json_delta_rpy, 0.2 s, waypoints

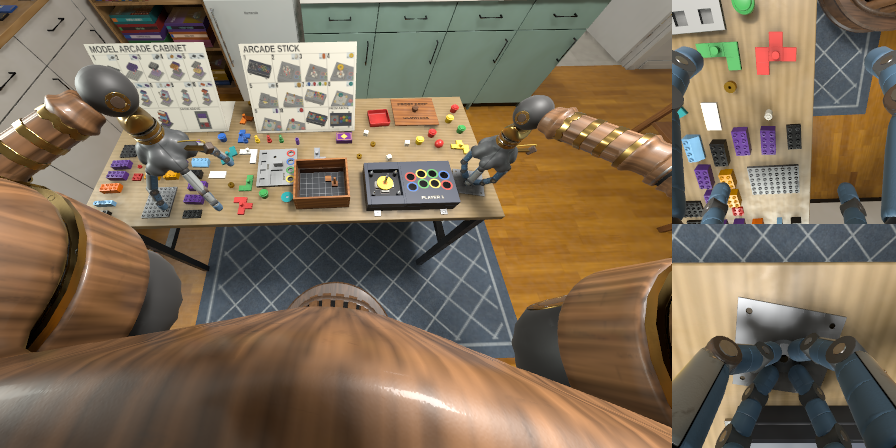R 632 -449 829, 0 0 -100, -80 61 0, 18, tips 0 -17 179, 19 0 179, 0 21 180, -21 0 179. L 415 454 969, 0 0 -100, -64 -77 0, 195, tips 0 110 179, 110 0 179, 0 -110 179, -110 0 179. Base. Camera 76 4 1522, 41 4 -91, 11 -99 0

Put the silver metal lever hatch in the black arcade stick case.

{"right": {"position": {"x": 1.0, "y": -0.2, "z": 2.1}, "rotation": {"roll": -0.1, "pitch": -0.1, "yaw": -0.2}, "grip": 0.01, "thumb": {"thumb_x": 0.0, "thumb_y": 8.0, "thumb_z": -4.5}, "index": {"index_x": -13.2, "index_y": 0.7, "index_z": -7.2}, "middle": {"middle_x": 0.3, "middle_y": -13.3, "middle_z": -7.1}, "ring": {"ring_x": 13.9, "ring_y": 0.2, "ring_z": -6.9}}, "left": {"position": {"x": -0.1, "y": 0.0, "z": 0.2}, "rotation": {"roll": -0.1, "pitch": -0.1, "yaw": 0.0}}, "base": {"forward": 0.0, "left": -0.2, "turn_left": 0.0}}
